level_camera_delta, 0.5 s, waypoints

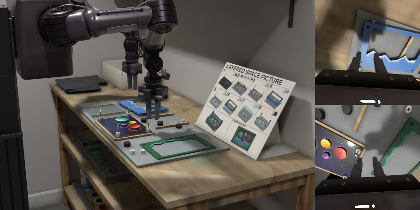R -18 512 1588, 0 100 0, 86 0 -52, 26. L -125 513 2059, 0 100 0, 59 0 -80, 33. Base. Camera 609, 0 28 96, 100 0 0

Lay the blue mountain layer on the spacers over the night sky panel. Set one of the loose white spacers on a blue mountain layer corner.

R661500535501510500500 L500500513501514500500
